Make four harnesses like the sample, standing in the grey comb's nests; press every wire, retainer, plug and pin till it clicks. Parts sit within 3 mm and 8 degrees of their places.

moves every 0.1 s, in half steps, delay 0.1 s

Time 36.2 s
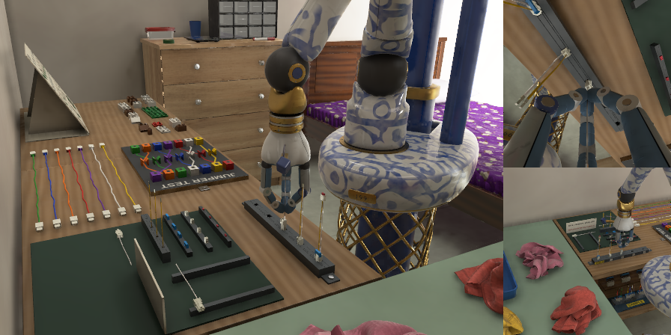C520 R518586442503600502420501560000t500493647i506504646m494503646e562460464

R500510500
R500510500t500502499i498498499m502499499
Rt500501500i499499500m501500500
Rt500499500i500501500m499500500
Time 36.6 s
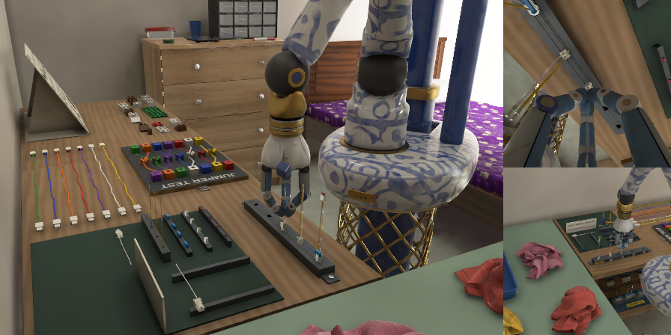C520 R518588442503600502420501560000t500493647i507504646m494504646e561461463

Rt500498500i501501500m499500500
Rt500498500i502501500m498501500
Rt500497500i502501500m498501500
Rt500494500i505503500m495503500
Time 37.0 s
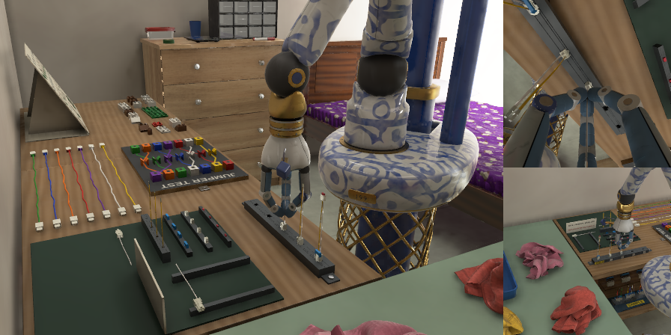C520 R518588442503600502420501560002t500491647i508505646m492504647e561461463

Rt500494500m495503500
hold
hold
hold
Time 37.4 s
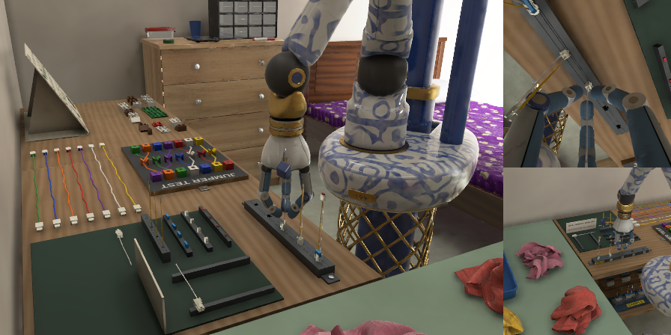C520 R518588442503600502420501560014t500485647i513508646m487507647e561461463

hold
R477490497
R451478493502498500500t500498500i502501500m498501500
R441476495500482500500
R446478498500466500500
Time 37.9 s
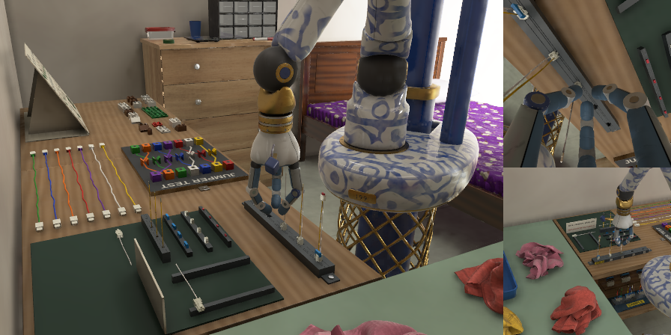C520 R512585442503600503419501559016t500484647i513508646m486508647e560462462

R452482499500452500500
R458486497500446500500
R461488499498442500500
R461488499498442500500
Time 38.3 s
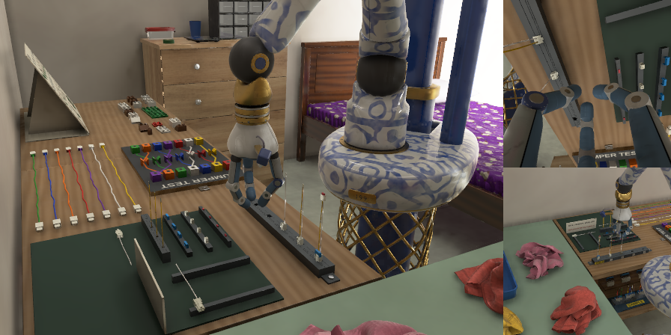C520 R502582441502600503404501527018t500483647i515509646m485508647e554463463

R458488497500442500500
R458488497500442498500
R461488499500442498500
R461488499498442500500
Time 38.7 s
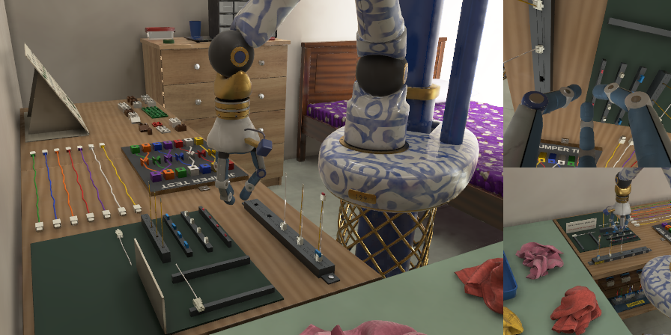C520 R493579441502600503401502485018t500483647i515509646m485508647e548463465

R460488497498442500500
R458488497500442500500
R458488497500442498500
R459488499498442499500
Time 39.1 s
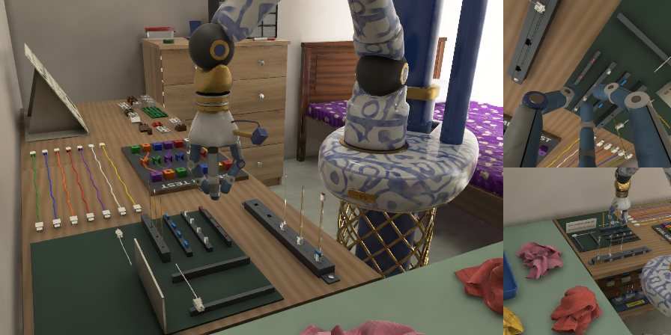C520 R484577441501600503416503445018t500483647i515509646m485508647e543465467

R461488499498442500500
R461488499498442500500
R460488497500442500500
R458488497500444500500
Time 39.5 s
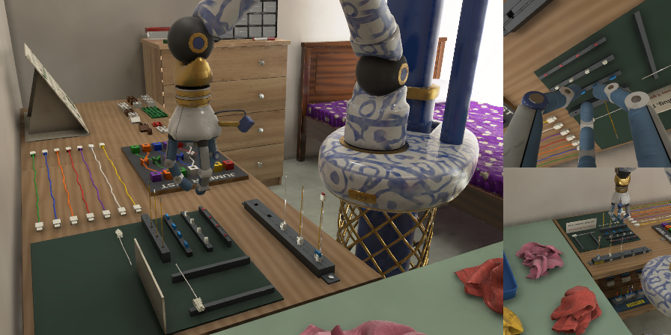C520 R476574440500600502447502415018t500483647i515509646m485508647e537466469

R458488497498442500500
R459488499498442499500
R459488499500442498500
R460488497500442500500
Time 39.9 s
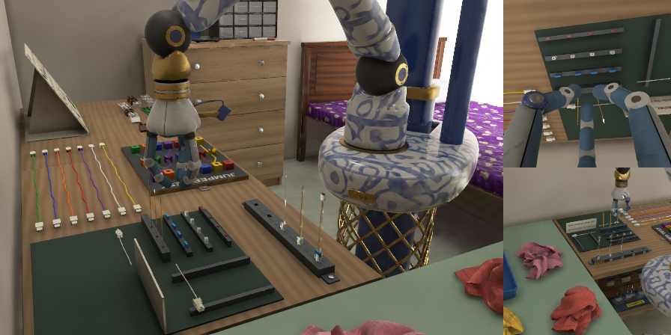C520 R467571440501600502486502401018t500483647i515509646m485508647e531469471

R460488497498442500500e476516503
R461488499498444500500
R465490498498448500500
R469490499498456500500
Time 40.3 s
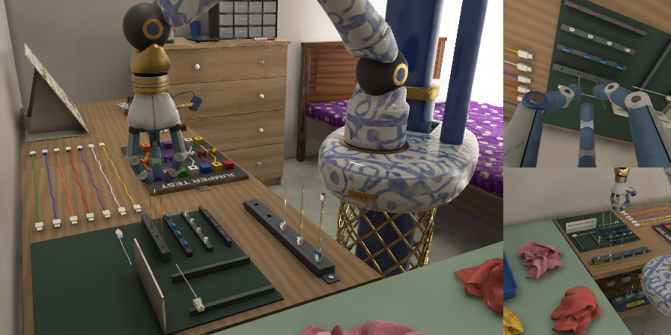C520 R459569440500600501527501404018t500483647i515509646m485508647e525473472

R482494500500472500500
R494498499
hold
hold
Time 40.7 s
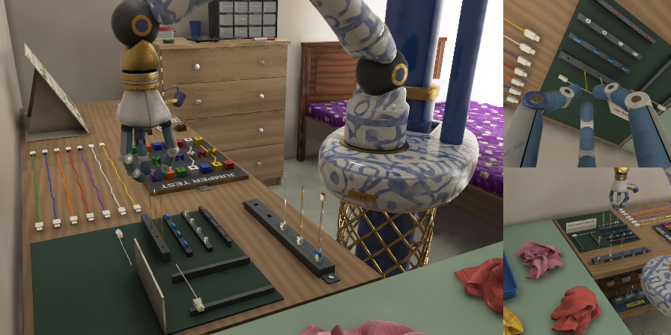C520 R456568440500600501543501410018t500483647i515509646m485508647e522475473

R499522502t500502500i499499500m501499500
R499546502t500504498i496498498m505498498
R499564502498500500500t500501500i499499500m501500500
R499566504
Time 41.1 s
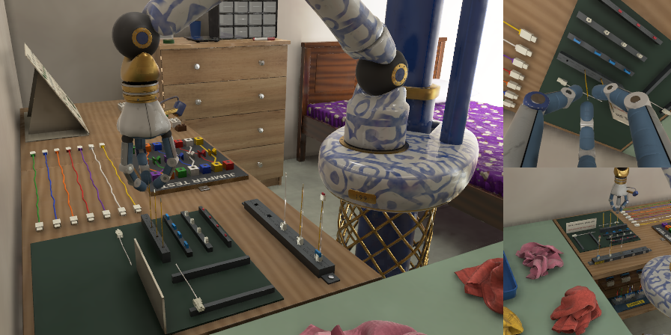C520 R455574440500600501543501410013t500486646i513508646m487507646e521476473

R499560504498502500500
R499552502
R500532502
hold
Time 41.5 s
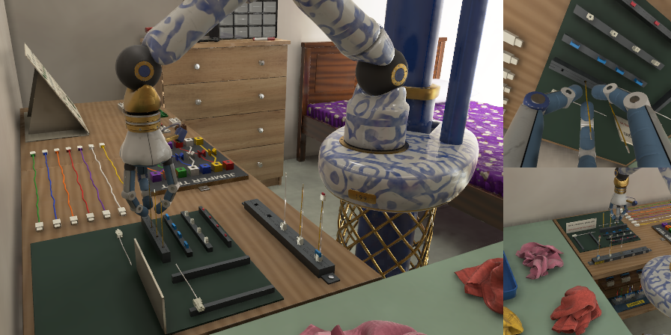C520 R455586440500600500542500409015t500484647i513508646m487508647e517481471

hold
Rt500503500i498499500m502498500
Rt500506500i496498500m504497500
hold
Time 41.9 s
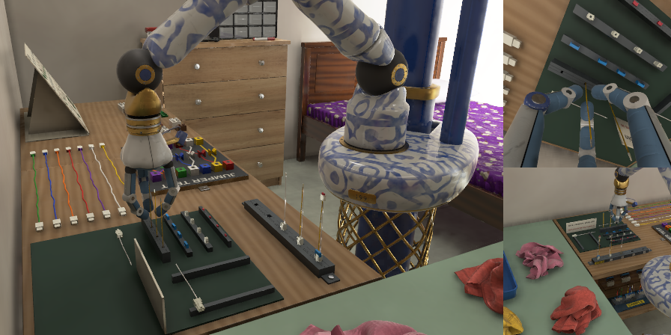C520 R455587440500600500542500409013t500486647i513507646m487507647e517482471

Rt500506500i496498500m505498500
Rt500506500i496498500m505498500
Rt500506500i496498500m505498500
Rt500501499i496497500m505497499
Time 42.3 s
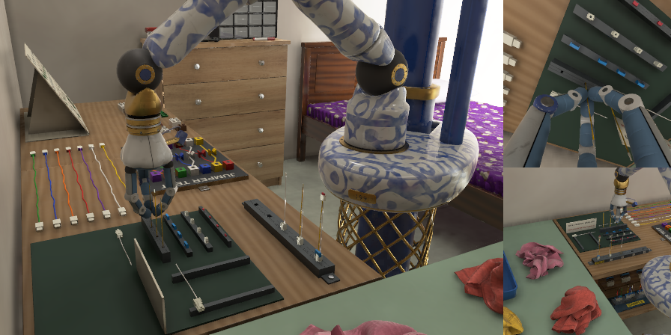C520 R455587440500600500542500409002t500493647i508505647m492505647e517481471

Rt500500499i495497500m504497499
Rt500505497i496498497m504497497
Rt500507498
R500498500
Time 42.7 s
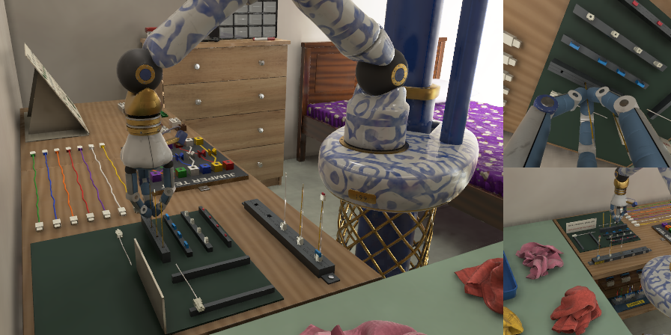C520 R455587440500600500542500409000t500493647i506504647m494503647e517481471

R500486500t500505498i497498498
R500472500
R500464500m504498498
R500468500
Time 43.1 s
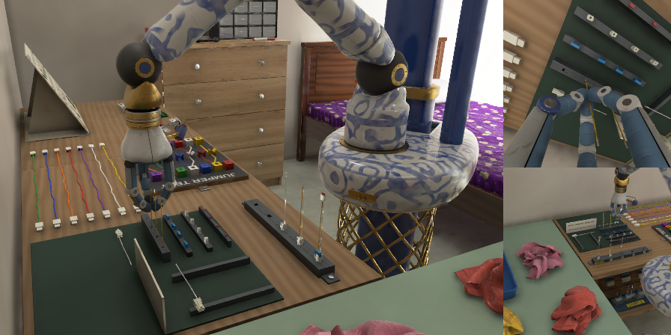C520 R455583440500600500542500409000t500495647i507504647m494503647e517480472

R500480500
hold
hold
hold
R536498512495500497500
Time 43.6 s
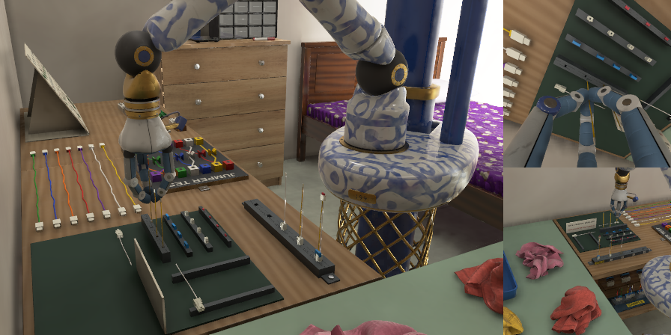C520 R455580440500600500542500409000t500495647i507504647m494503647e519479472

R573496524490500494500i495497497m505499497
R598492533488500494500
R604494531488500493500
R608494532488500493500
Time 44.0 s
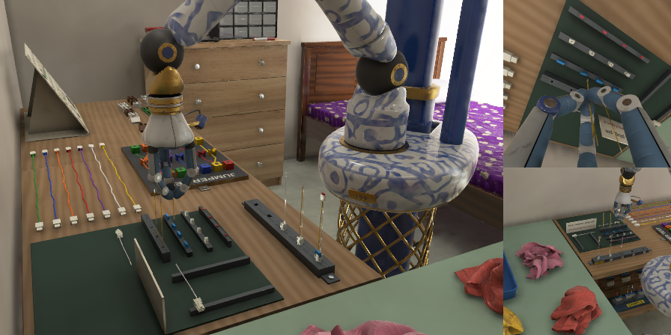C520 R468579444502600494542494410000t500495647i507504646m494504646e525470478

R609494536488500493500
R609494536488500491500
R606494531488500491500
R599498518490500492500
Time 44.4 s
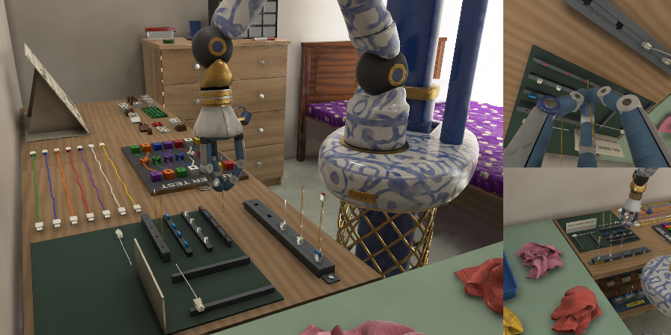C520 R491578451506599485542484411000t500495647i507504646m494504646e537460488

R587504502
R573510487
R561512478500500498500
R543512472
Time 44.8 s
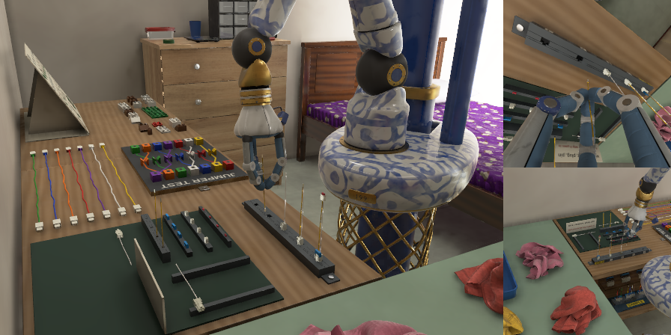C520 R509579452509598481541479411000t500495647i507504646m494504646e546455492

R527510473
R512506483500500498500
hold
hold
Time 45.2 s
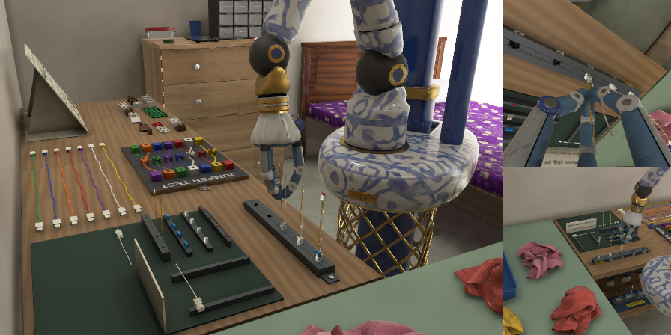C520 R516581447510598481541478411000t500495647i507504646m494504646e547455490

hold
R500500498504510499500
R500500498505520497500
hold
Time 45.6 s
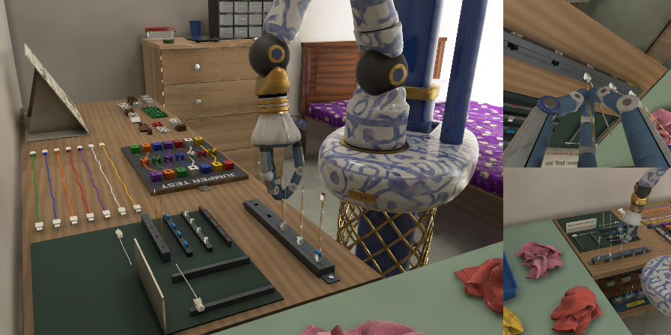C520 R516581446510598482537479409000t500495647i507504646m494504646e547455489

R500500502502506500500
hold
hold
R500502500501500498500t500502499i495498497m505499498
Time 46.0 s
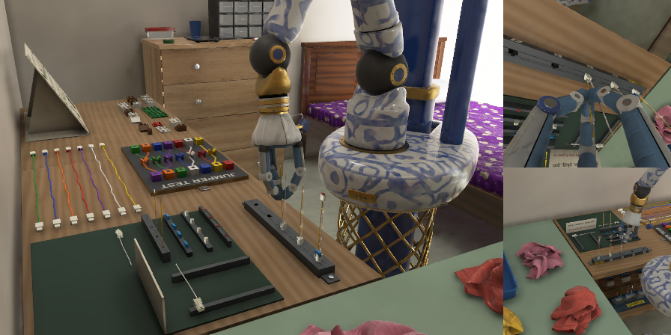C520 R516581446509598482532480407000t500495647i507504646m494504646e547455489

R500502498
R500504498501500498500
R500506500
hold
